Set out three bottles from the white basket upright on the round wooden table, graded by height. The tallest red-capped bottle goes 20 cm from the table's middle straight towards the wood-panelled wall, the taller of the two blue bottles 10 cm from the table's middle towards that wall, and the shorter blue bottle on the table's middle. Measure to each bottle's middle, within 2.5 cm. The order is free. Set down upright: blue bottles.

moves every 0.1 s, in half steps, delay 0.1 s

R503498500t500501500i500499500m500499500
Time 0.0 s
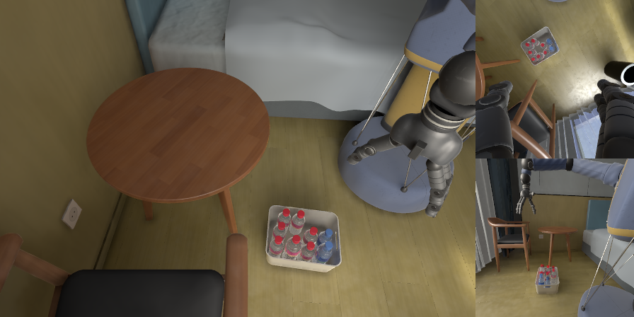C553 R585631337500600499575500434152t500408677i515590678m485590678e559515440

R500506503t500509500i500491500m500491500
R498516506t500512500i500488500m500488500
R495534512t500511499i500489499m500489499
R492552515499502501500t500508499i500490499m500490499
R488574519t500507500i500489500m500489500e475544502
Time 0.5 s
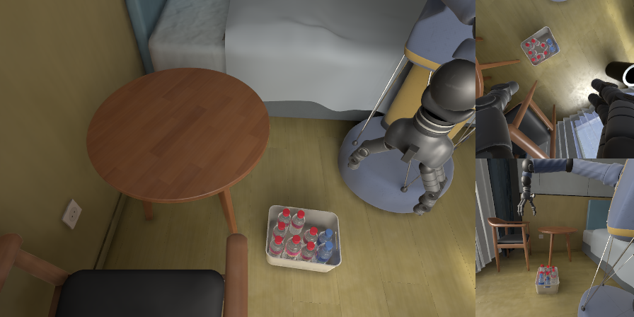C553 R584637338500600499575500434133t500421677i515577678m485577678e557518440

R486590525497504503500t500506500i500488500m500488500e470552503
R483600528496508504500t500506500i500488500m500488500e466560505
R482606529495510506500t500507500i500488500m500488500e464566508
R483606531495510506500t500508500i500488500m500488500e466564508
R483608531493510505500t500508500i500488500m500488500e469570505
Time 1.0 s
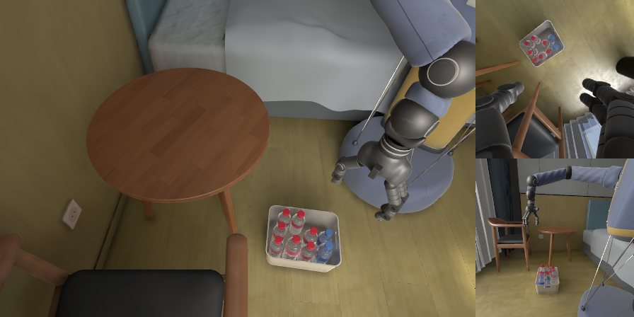C553 R579663345496600497571500430106t500431677i515559678m485559678e550531441

R481608531492512506500t500509500i500488500m500488500e469570508
R481608531493514507500t500509500i500488500m500488500e472570507
R483606531493514507500t500510500i500488500m500488500e477574501
R482606529492514509500t500510500i500488500m500488500e479576503
R482606529491514508500t500510500i500495500m500495500e482578503
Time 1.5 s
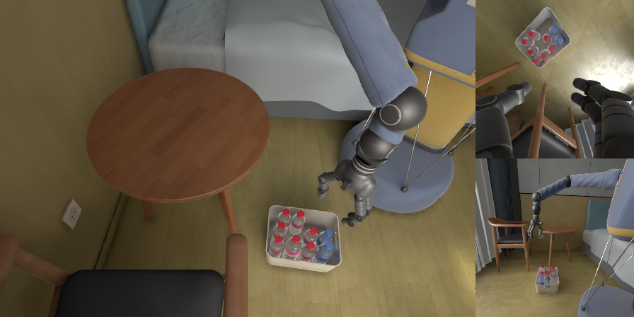C553 R574692352490599492562500422074t500445677i515541678m485541678e543548443

R482608529491512508500t500512500i500495500m500495500e485578502
R483606528492512506500t500512500e486578504
R485608529493512507500t500507500i500499500m500499500e490584499
R485606526493510507500t500506499i500493499m500493499e493584499
R485608526495510506500t500504500i500499500m500499500
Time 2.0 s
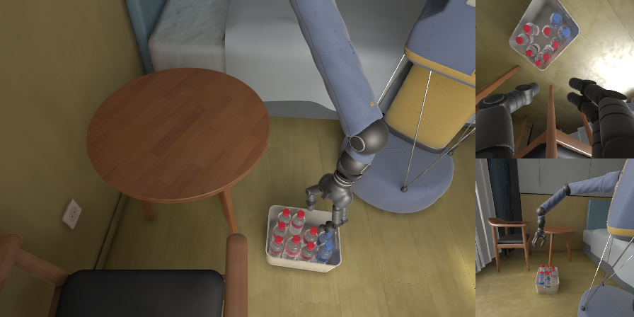C553 R568722360483598487552498415053t500460677i515535678m485535678e539568443

R483608525495508503500t500507499i500495499m500495499e497580503
R483610525495506503500t500502500i500502500m500502500
R487604521496504504500e497598516
R490600518e491626540
R492586515e493622547
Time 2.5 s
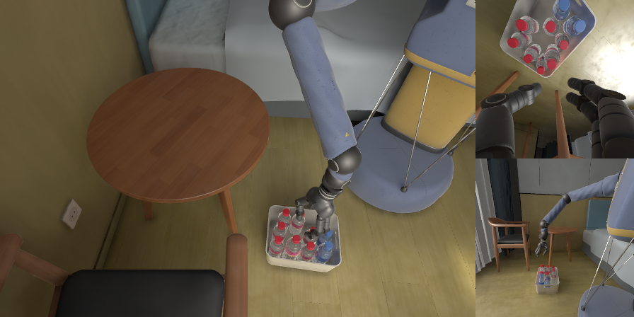C553 R564751366479597485547497412046t500465676i515533678m485533678e538590444

R495574512e497606546
R497552503e502576531
R500538503
R500518500
R501506501
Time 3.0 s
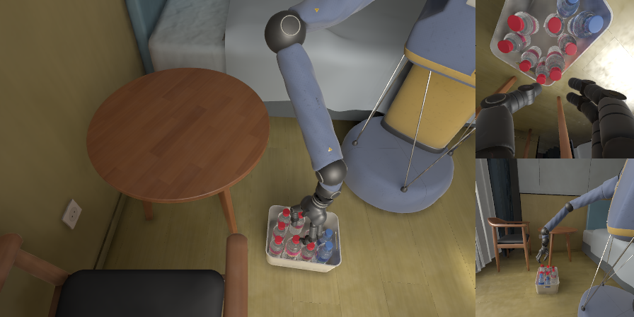C553 R563767367478597485547497412047t500464676i515534678m485534678e538613453

hold
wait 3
R503494500
hold
hold
R501496499
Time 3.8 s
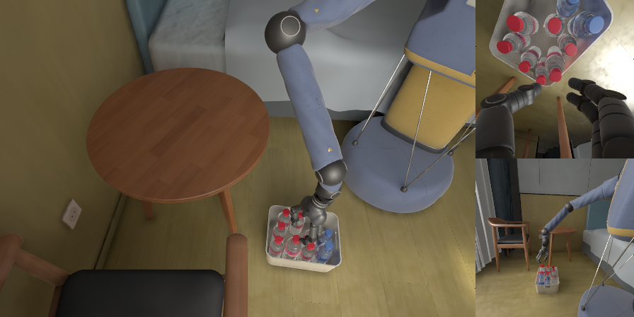C553 R563767368478596485547497412047t500464676i515534678m485534678e538614453

hold
hold
R500504500
R500516500
R500532500
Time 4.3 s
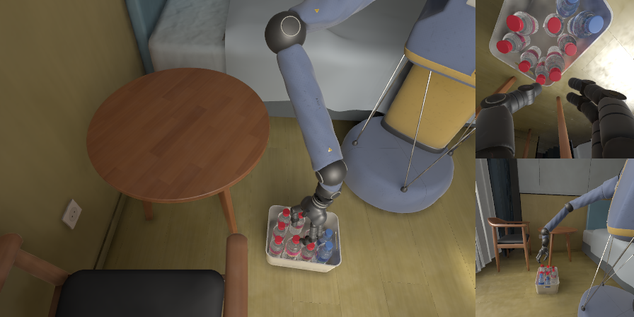C553 R563768367478596485547497412047t500464676i515534678m485534678e538614453

R500544500
R501546501499500499500e514532494
R499540501499500499500
R499530501t500502500i500499500m500499500
R501522501t500509498i500494499m500494499
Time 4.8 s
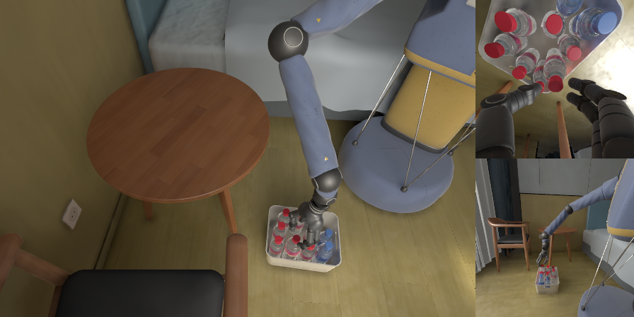C553 R562779367479597485547496412047t500464676i515534678m485534678e541621451

R501512499t500503500i500498500m500498500
Rt500510498i500492499m500492499
Rt500497501i500501501m500501501
Rt500498501i500501501m500501501
Rt500502502i500497501m500497501
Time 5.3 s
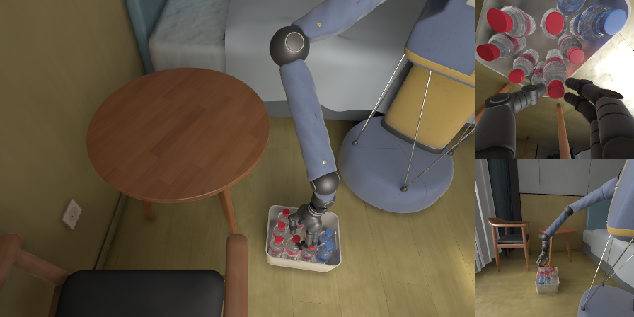C553 R562782367479597485547496412033t500472675i515528677m485528677e542624451

Rt500503500
Rt500505500i500495500m500495500
Rt500505500i500495500m500495500
Ri500495500m500495500
Rt500505500i500495500m500495500
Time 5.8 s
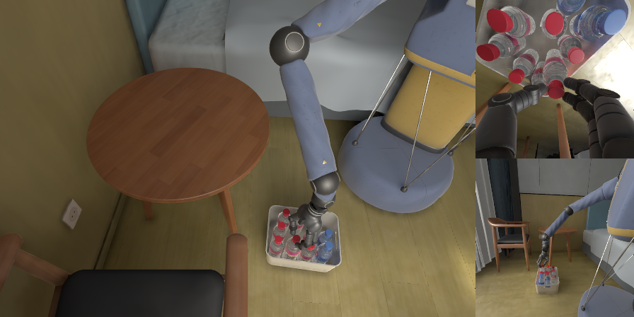C553 R562782367479597485547496412028t500474676i515525678m485525678e542624451

Rt500501500i500495500m500500499
Ri500495500
Rt500501500i500499500m500498500
Rt500510497i500494498m500491498
Rt500516494i500490496m500487496
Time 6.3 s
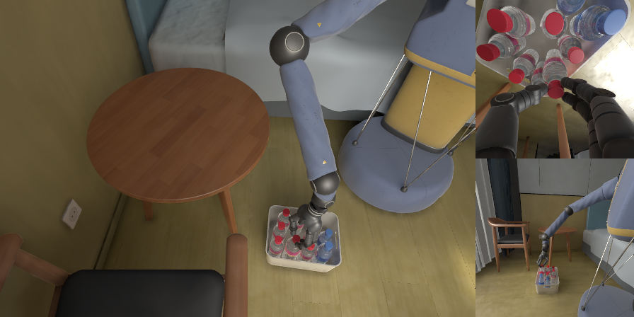C553 R562782367479597485547496412023t500476677i515520679m485524678e542624451

Rt500516494i500489496m500487496
R501492501i500488496m500486496
R500486500t500515494
R500474500t500517493i500488495m500485495
R501462499t500519492i500486494m500484494
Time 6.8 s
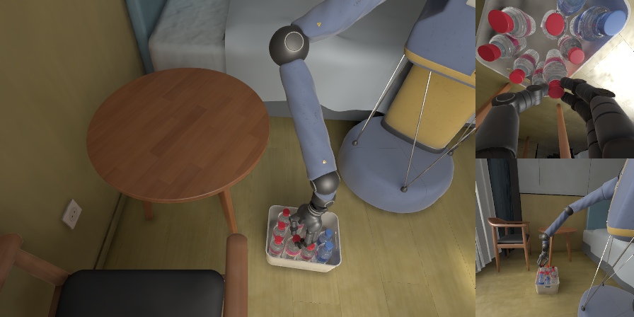C553 R562782367479597485547496412020t500479676i515519678m485522678e542624452

R501450499t500521491i500485494m500482493e489470501
R500438500
R500436500
R500440500
R503452500
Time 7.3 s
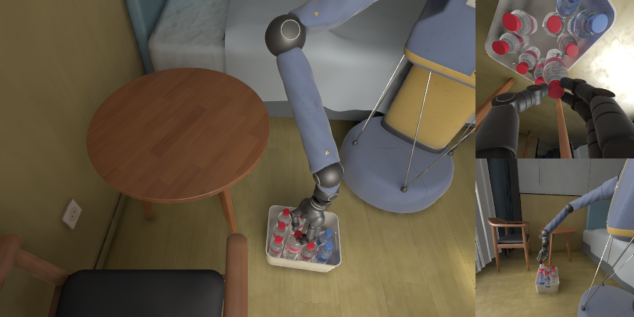C553 R562770367479596484547496412019t500479676i515518678m485522678e538616454

R500462500e494478500
R500476500
R500486500
hold
hold
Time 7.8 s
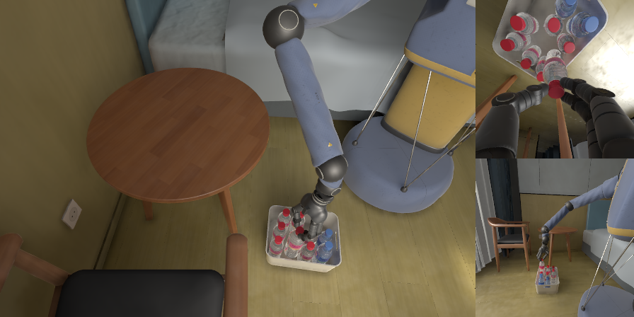C553 R562762367479597484547496412019t500479676i515518678m485522678e536611454

hold
hold
R501482501
R501466501
R501444499
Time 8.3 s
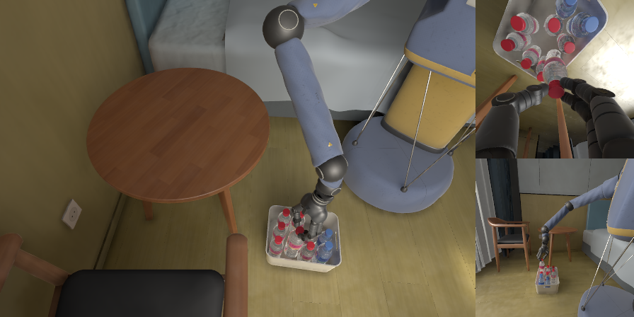C553 R562762367479597485547496412019t500479676i515518678m485522678e536610455

R501428499e489458504
R503408500e486446506
R500392500e485438511
R496382499e485432514
R493380499e487430515
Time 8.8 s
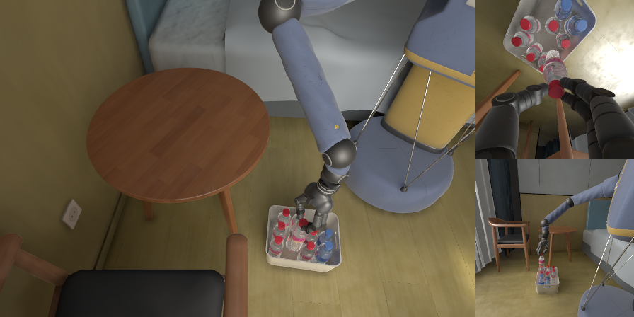C553 R562742367479596484547496412019t500479676i515518678m485522678e532598457

R487380499e486426519
R480380498
R477380496
R473380497e491430522
R472382499e494430522
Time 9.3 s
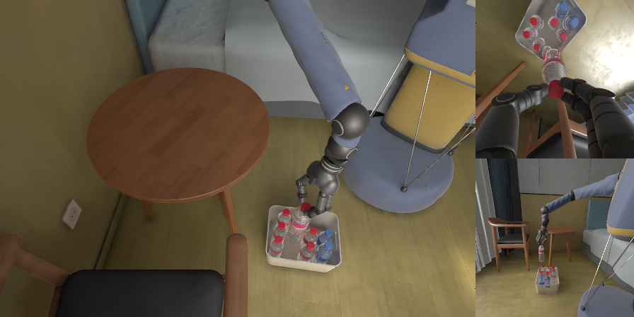C553 R558712367479596484547496412019t500479676i515518678m485522678e528578464

R470380498e495432527
R472384499e496436529
R470382498e500434524
R467382498e500440527
R466384499e500444530
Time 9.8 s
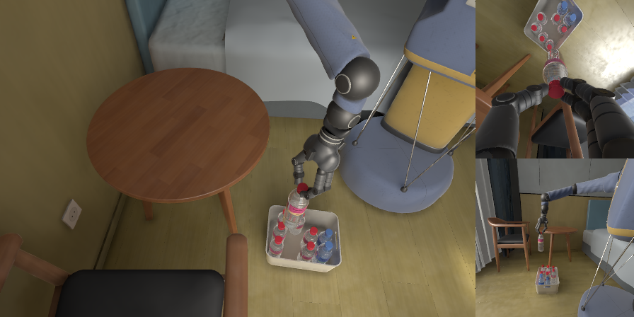C553 R550682367479597484547496412019t500479676i515518678m485522678e527559472

R465384501e503446527
R465384501e504446525
R462386504e506446527
R459388507e506450529
R456390507e507452528
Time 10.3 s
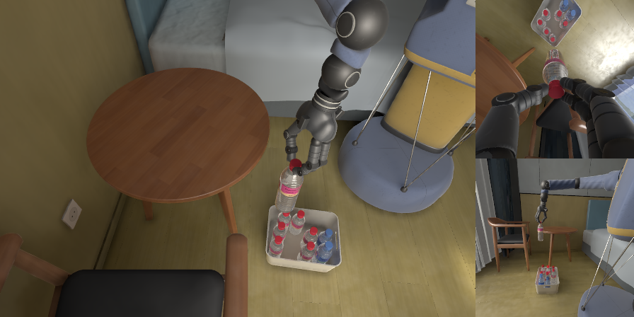C553 R539650367479597484547496412019t500479676i515518678m485522678e528541482

R451390510501500499500e509450529
R446398516e517430529
R438406522e529408531
R429414528e535402533
R420424536e524430540
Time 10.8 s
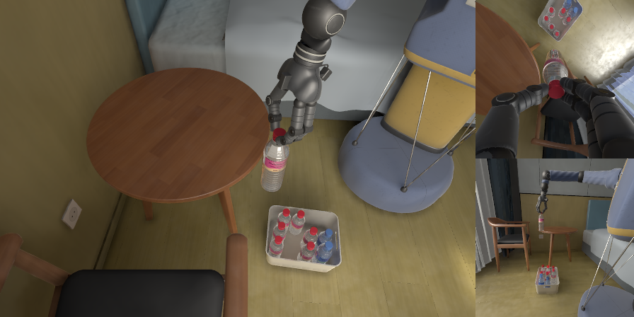C553 R526627371481597485547496412019t500479676i515518678m485522678e531526490

R412438545e507470544
R407452551e497494546
R405460552e494502543
R408464555e492506539
R407466557e492508533
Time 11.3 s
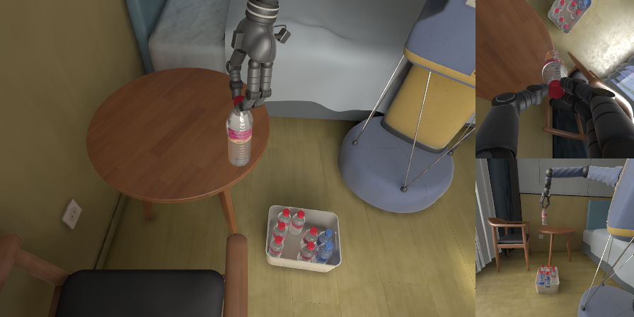C553 R501612383481597485547496412019t500479676i515518678m485522678e534516502

R404470560e493508529
R407474557e494508522
R404476557501500501500e494510519
R404476557e494510513
R406478558e495510509
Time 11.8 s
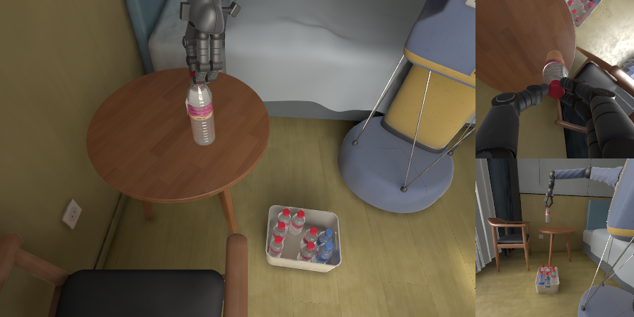C553 R475606398481597485548496412019t500479676i515518678m485522678e533517511

R404482560e493514505
R406484558e489524498
R404488560e488526492
R404492560e491522484
R406496558e491520474
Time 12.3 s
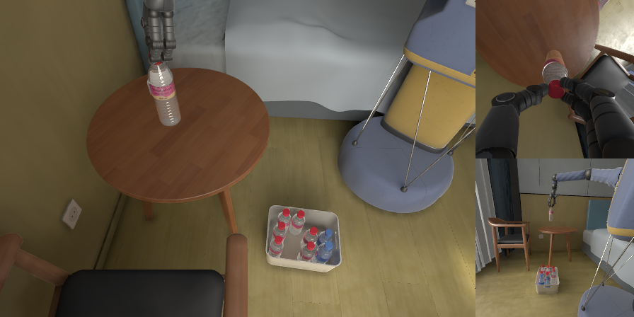C553 R449604414482597486548496412019t500479676i515518678m485522678e531521514

R407500557e489524464
R407508557e487532454
R406516558e485540447
R411530558e484550440
R415540553500502503500e484560427
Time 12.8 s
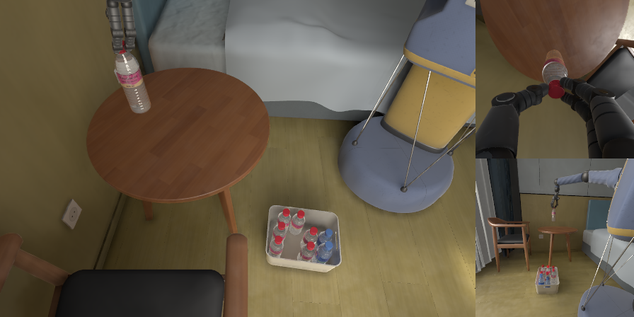C553 R422607429482597486548496412019t500479676i515518678m485522678e529527506

R426550547e484572424
R437556538e486580426
R455558530500500503500e487580443
R474554517e490564459
R491542510
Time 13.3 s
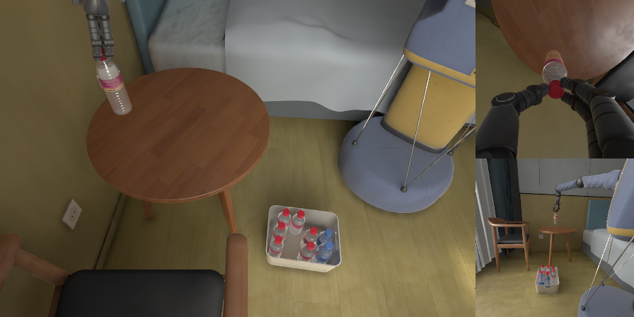C553 R403622441482597486547496412019t500479676i515518678m485522678e525542491

R502528504
R507510501
hold
hold
hold
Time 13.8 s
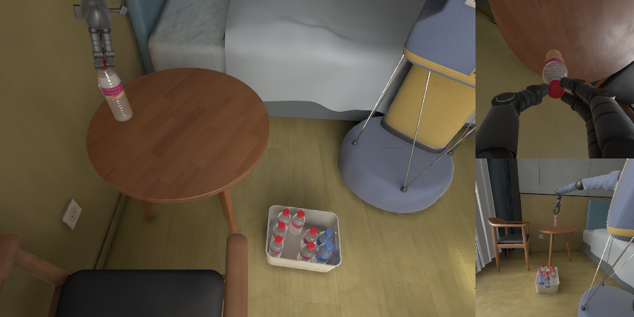C553 R401629442481597486547496412019t500479676i515518678m485522678e524546492

hold
hold
hold
hold
hold
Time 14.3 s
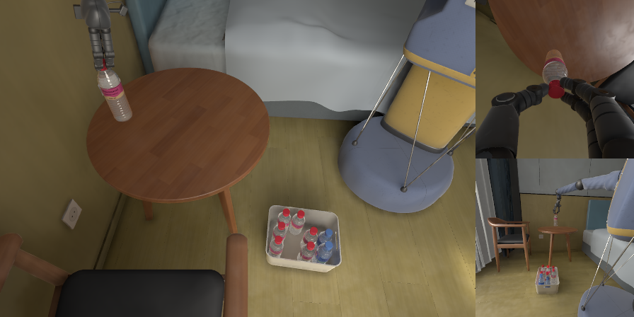C553 R401629442481597486547496412019t500479676i515518678m485522678e524546492

hold
hold
R506496502
R507500504
R509502502e497534473
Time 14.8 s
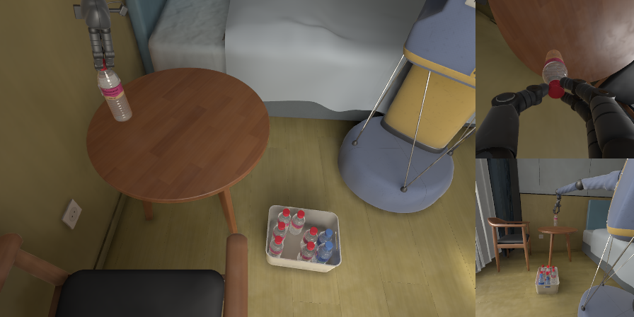C553 R401630442481597486547496412019t500479676i515518678m485522678e524546492

R506502502e497538470
R507504501e498532472
R509502502e500522479
R509500502e499520483
R509502502e500518482
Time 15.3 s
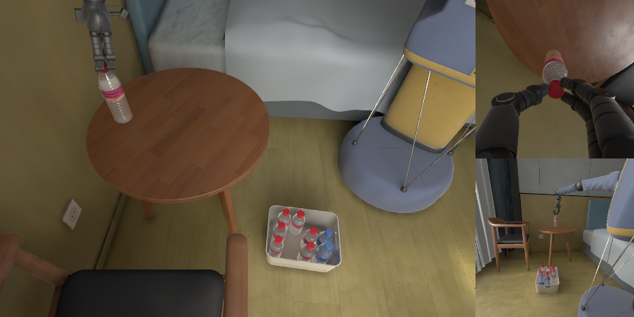C553 R401632442481597486547496412019t500479676i515518678m485522678e524549491

R509502502
R509502502
R507500504
R506492502
hold
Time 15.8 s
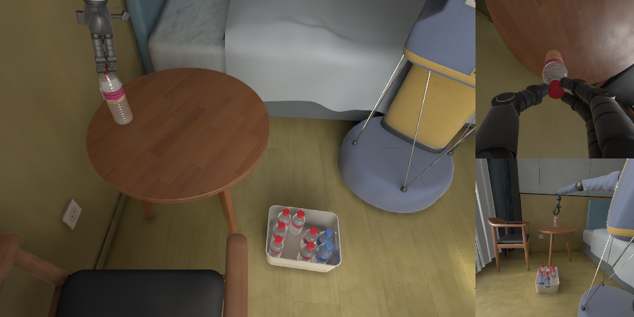C553 R401633442481597486547496412019t500479676i515518678m485522678e523549493

hold
hold
hold
hold
R507496501t500510496i500492497m500491497
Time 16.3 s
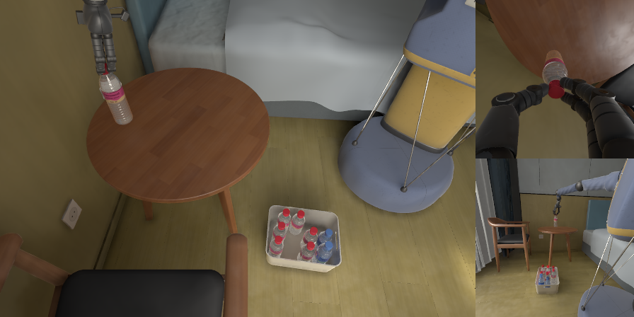C553 R401633442481597486547496412019t500479676i515518678m485522678e523549492

Rt500499500i500499500m500499500
R507494504t500499500i500502500m500501500
Rt500498500i500503500m500503500
Rt500498500i500504500m500504500
Rt500496500i500506500m500505500
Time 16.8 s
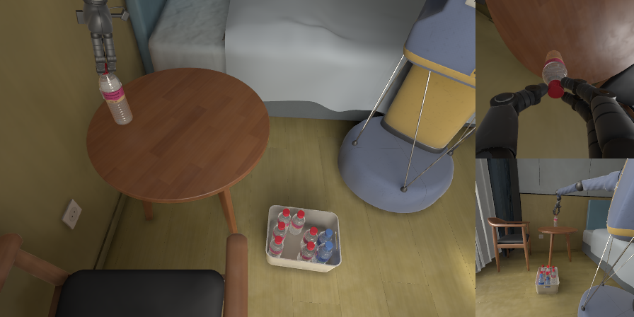C553 R401633442481597486547496412024t500476677i515520678m485524679e523549492

Rt500496500i500506500
Ri500504500m500501500
hold
hold
R508492499t500492500i500508500m500507500
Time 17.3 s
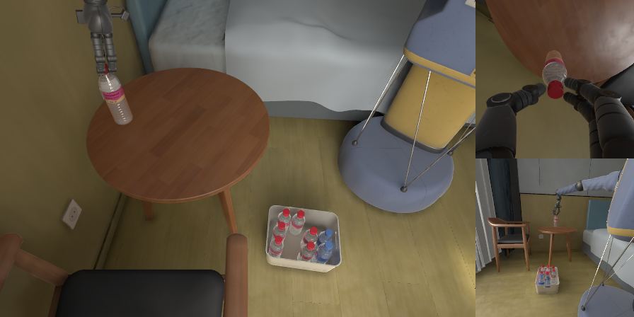C553 R401633442481597486547496412033t500472677i515527678m485528679e523549492

R513480498
R520462496t500494500
R531448492
R551444484
R575444473
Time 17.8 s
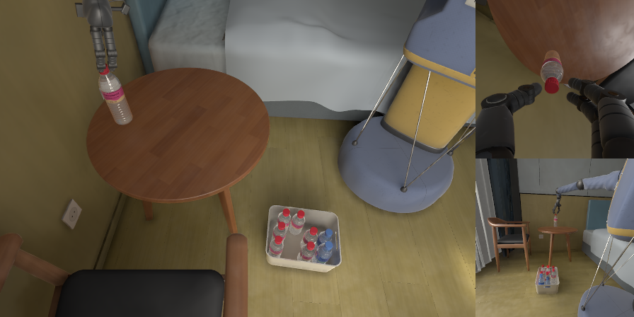C553 R404627441481597486547497412048t500464677i515534678m485535679e524544496

R594454463
R605470457e505472561
R609488455e503484551
R609502455e501494541
R606516455501500496500
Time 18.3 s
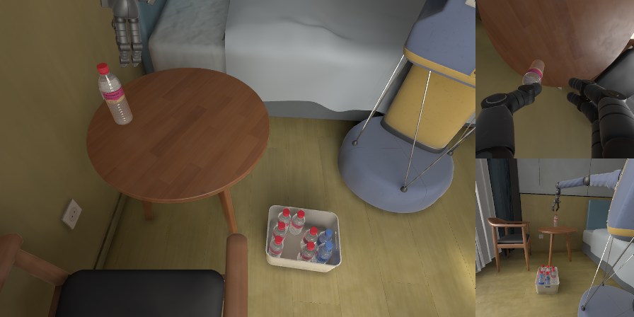C553 R427617431480597486547497412048t500464677i515535678m485535679e526533517

R605526457
R605534454
R604538456500498494500e496514504
R602542457e496512496
R599544457501500496500
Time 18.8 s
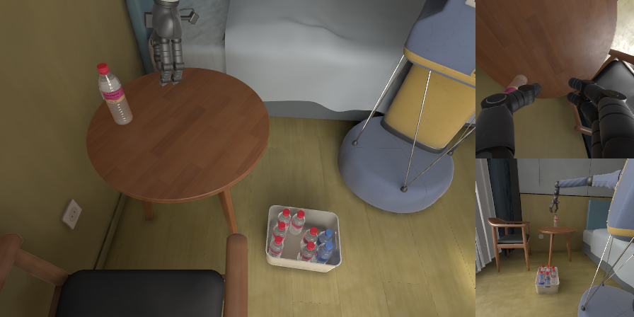C553 R454625419481597487547497412048t500464677i515535678m485535679e526535524

R598548459501500496500
R595550459501500493500
R597552460e493518472
R595550459502500494500e495512466
R597550457502498494500e494518465
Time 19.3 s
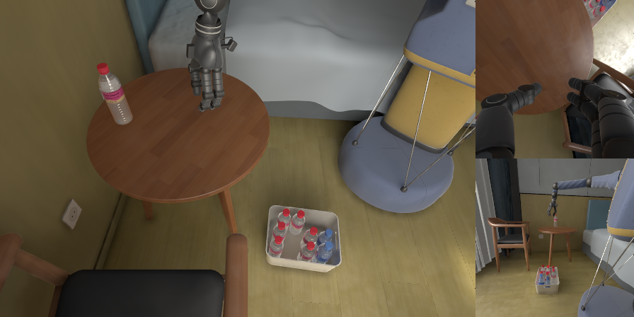C553 R480638408484598488547497412048t500464677i515535678m485535679e524538521

R595550459e493522462
R594550460501500496500e495520461
R594550460502500494500e494524455
R595548459501500493500e496524451
R597552460502500494500e498520445
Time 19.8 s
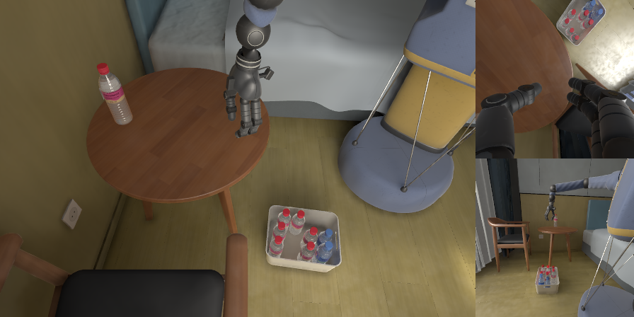C553 R505652397488599490547497412048t500464677i515535678m485535679e523542510

R594552460502500494500
R590554462502498494500
R590562465502498494500
R586564467501500496500e501536442
R585570468501500496500e503536439
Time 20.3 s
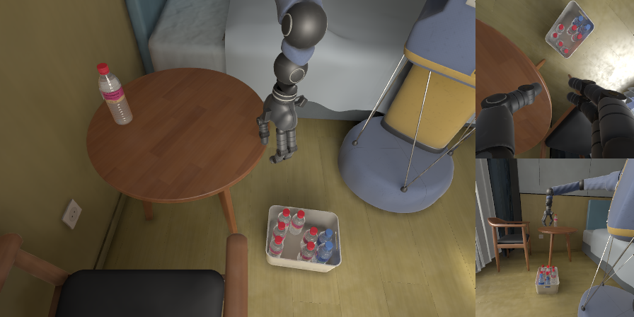C553 R529668387492599493547497412048t500464677i515535678m485535679e523548495

R582574468501500496500e505542437
R578580473502500494500e504554442
R574582474e505556443
R569584476501500496500e508558443
R568588477501500496500e509564444
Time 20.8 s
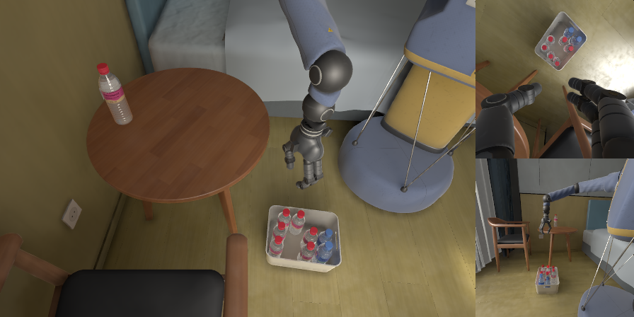C553 R550689379496600495547497412048t500464677i515535678m485535679e525559478

R565590478501500496500e510566450
R564590479e513562450
R563590481500498497500e517564448
R560592481500498497500e518572449
R560594481500500497500e521578452
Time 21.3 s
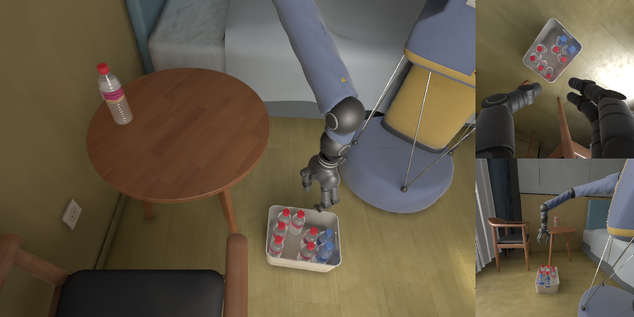C553 R569716372500600497547497412048t500464677i515535678m485535679e530578459

R560594481e525572450
R561594482499500499500
R558594482
R556596485e533580460
R551598484e537576458
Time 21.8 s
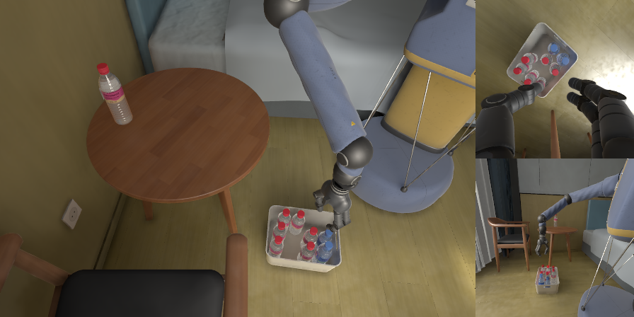C553 R583740368502600497547497412048t500464677i515535678m485535679e536594448

R549598484e539578462
R540594488e537576471
R533584489e534566477
R524572494e529556483
R514554496e521546492
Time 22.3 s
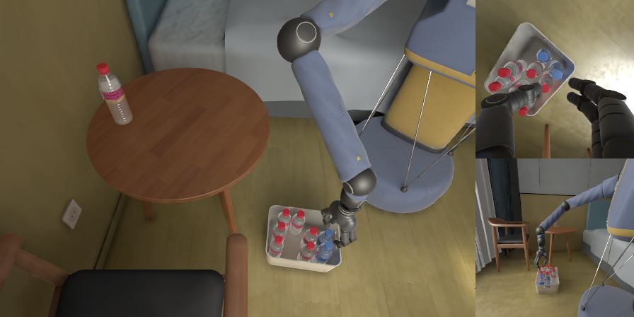C553 R594766364502600497547497412048t500464677i515535678m485535679e546613438

R507538501e514532496
R503520500
hold
R500498500500500500500
hold
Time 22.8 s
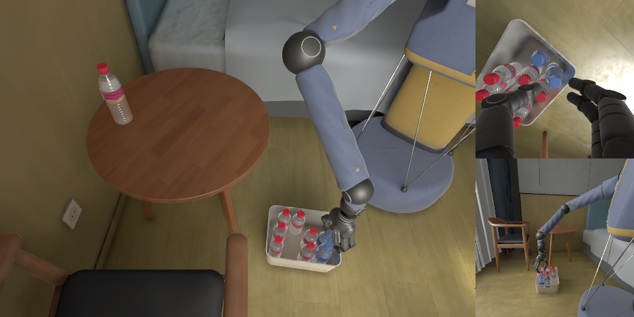C553 R596775363502600497547496412048t500464677i515535678m485535679e550620437

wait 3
R499498501
hold
R500498500
hold
hold
R499508499
